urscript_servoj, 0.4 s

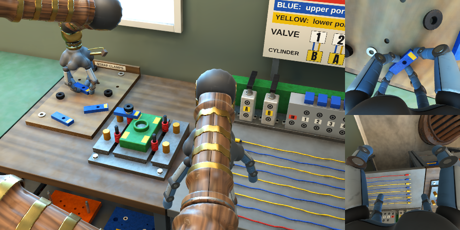R joints 46 67 -90 111 68 -98 -27, 620 -161 223, 0 0 -100, 0 100 0, 195, tips 0 -110 179, 109 0 179, 0 109 179, -109 0 179. L joints 6 73 115 92 -70 -67 16, 435 696 36, 0 0 -100, 53 -85 0, 88, tips 0 53 179, 23 0 179, 0 -54 179, -23 0 179. Torso joints 516. Base. Camera 328 -757 952, 25 75 -61, 94 -34 -3
servoj([0.8100, 1.1647, -1.5732, 1.9336, 1.1856, -1.7085, -0.4737]) # right
rq_move(0) # right
set_thumb([0.000, -0.110, 0.179]) # right
set_index([0.109, 0.000, 0.179]) # right
set_middle([0.000, 0.109, 0.179]) # right
set_ring([-0.109, 0.000, 0.179]) # right
servoj([0.1106, 1.2762, 2.0081, 1.6061, -1.2277, -1.1634, 0.2766]) # left
rq_move(141) # left
set_thumb([0.000, 0.053, 0.179]) # left
set_index([0.023, 0.000, 0.179]) # left
set_middle([0.000, -0.054, 0.179]) # left
set_ring([-0.023, 0.000, 0.179]) # left
set_torso([0.516])
set_base([0.000, 0.000, 0.0000])

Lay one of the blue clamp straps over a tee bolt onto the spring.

servoj([0.8108, 1.1646, -1.5733, 1.9344, 1.1856, -1.7085, -0.4737]) # right
servoj([0.1044, 1.2839, 2.0028, 1.6215, -1.2308, -1.1718, 0.2724]) # left
rq_move(162) # left
set_thumb([0.000, 0.036, 0.174]) # left
set_index([0.001, 0.000, 0.166]) # left
set_middle([0.000, -0.030, 0.172]) # left
set_ring([-0.002, 0.000, 0.167]) # left
set_base([0.000, 0.000, -0.0004])
